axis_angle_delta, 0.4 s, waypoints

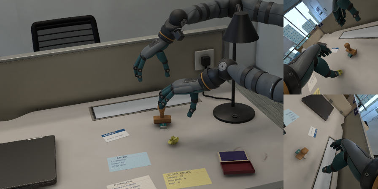R 597 -302 156, -3 -4 -100, 99 -12 -3, 83, tips 15 -3 125, 21 96 125, 4 96 125, -12 96 122, -28 97 106. L 576 -100 118, 26 -18 -95, -78 53 -32, 74, tips 15 -3 125, 21 -91 125, 4 -92 125, -12 -92 122, -27 -93 108. Camera 926 1029 726, -19 -89 -42, -97 24 -7

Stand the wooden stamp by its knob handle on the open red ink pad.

right position: 0.0 -1.7 0.3; rotation: -0.01 -0.65 0.76 0.7; gripper: 8.4; thumb: 0.0 0.0 0.0; index: 0.0 0.0 0.0; middle: 0.0 0.0 0.0; ring: 0.0 0.1 0.0; little: 0.0 0.0 0.0
left position: 1.6 -9.0 0.0; rotation: -0.41 -0.50 -0.76 7.7; thumb: 0.0 0.0 0.0; index: 0.0 0.0 -0.1; middle: 0.0 0.0 0.0; ring: 0.0 0.0 0.0; little: 0.0 0.0 0.0
